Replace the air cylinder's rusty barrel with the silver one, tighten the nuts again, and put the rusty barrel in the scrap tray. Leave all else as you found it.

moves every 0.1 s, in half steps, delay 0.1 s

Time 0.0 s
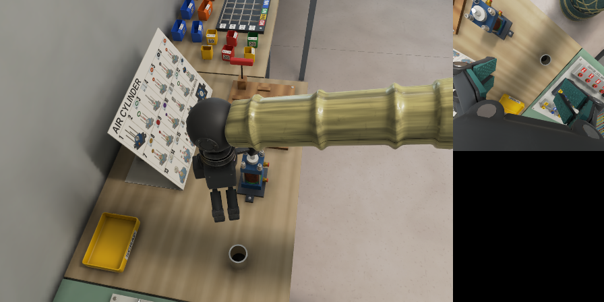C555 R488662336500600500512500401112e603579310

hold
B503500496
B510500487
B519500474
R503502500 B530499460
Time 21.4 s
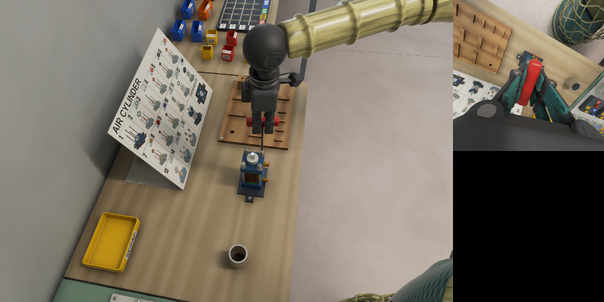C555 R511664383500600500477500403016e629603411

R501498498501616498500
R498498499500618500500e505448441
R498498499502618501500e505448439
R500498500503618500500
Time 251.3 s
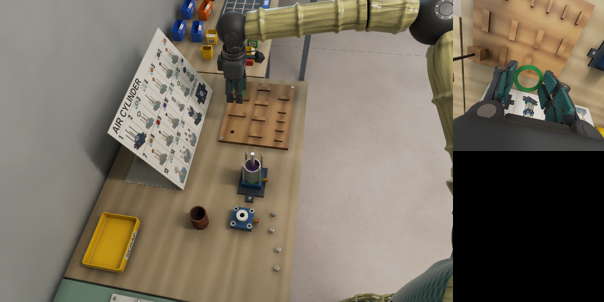C555 R494690440499600500485500401051e614625425

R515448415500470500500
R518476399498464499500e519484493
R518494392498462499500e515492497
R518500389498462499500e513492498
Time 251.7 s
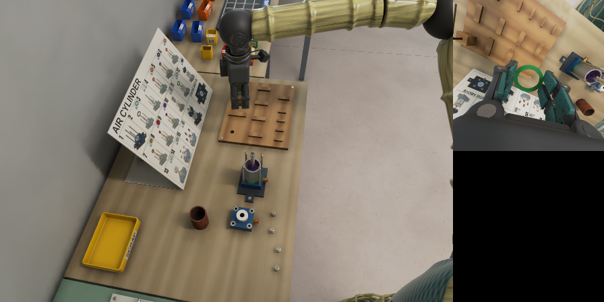C555 R498683419500600501510501401052e619620423

R517500388498460499500e507492495
R517500388498460499500e502492494
R518500389498462499500e501490493
R518500392497462500500e497490492
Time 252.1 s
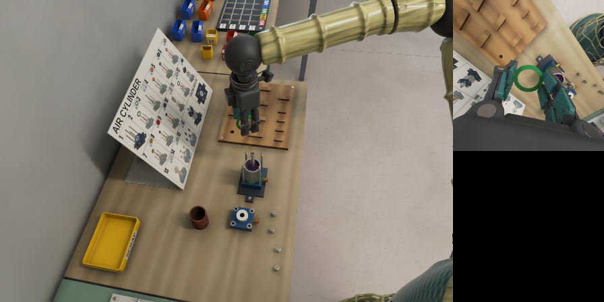C555 R502683396500600501538501408051e619617421

R516506401497464500500e492492494
R513514417498472499500e488496495
R506532450498484499500
R503548481
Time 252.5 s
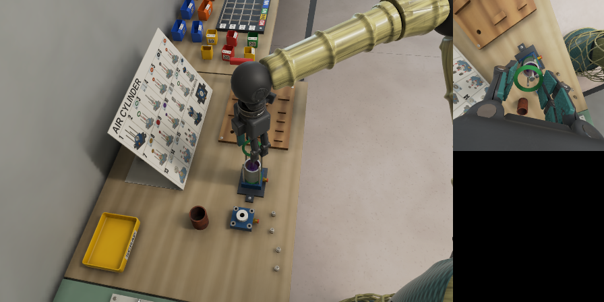C555 R505686379500600501556500417051e617616420

R500546497499498502500
R500538500
R500536500
R498542499e491516511
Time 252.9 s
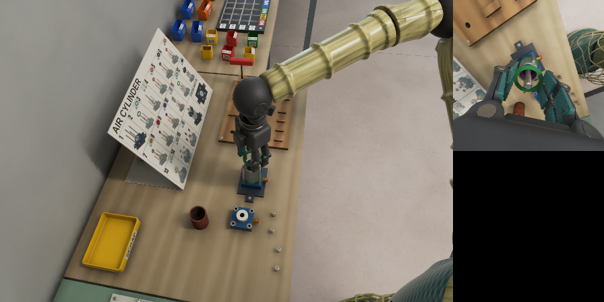C555 R505695378500600500557500418051e616618421

R500536500e491516511
R500526500
hold
hold
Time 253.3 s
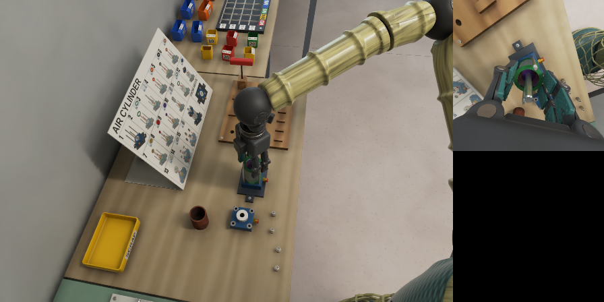C555 R505701378500600500557500418051e615621423

R500500500
hold
R500500500500500500515
hold
hold
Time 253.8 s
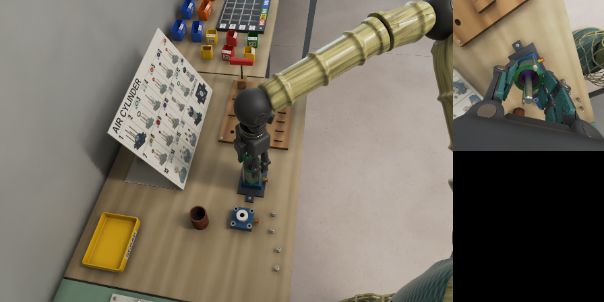C555 R505701379500600500557500418066e615621423

hold
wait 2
R501484498500500500510
R498464499
R498438499
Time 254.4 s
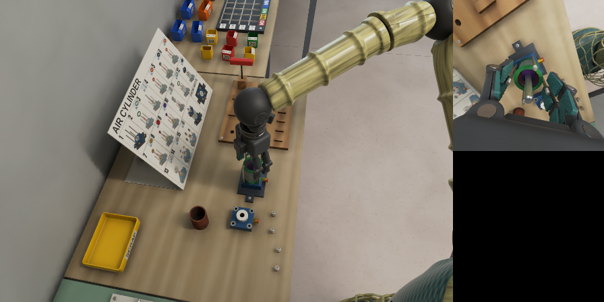C555 R505699379500600500557500418075e616619422

R497422492500504500500e509476484
R486432467500522500500e489466470
R473452440501544498500e465450452
R462476415501560498500e448440437
